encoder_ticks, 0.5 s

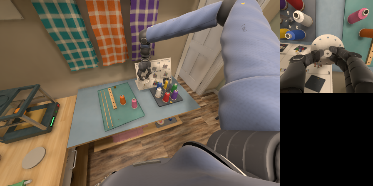R joints 114 39 -126 99 -67 15 57, 802 -293 209, 1 0 -100, -1 100 0, 13, tips 0 -18 175, 15 17 177, -15 18 177. Torso joints 778. Base. Camera 134 -31 764, 65 -21 -73, -31 -95 0
3348,2489,609,3177,1291,2214,2696,13,0,-18,175,15,17,177,-15,18,177,778,0,0,2048

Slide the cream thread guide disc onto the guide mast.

3438,2582,554,3194,1251,2251,2448,0,0,-7,171,15,10,174,-15,9,174,778,0,0,2048
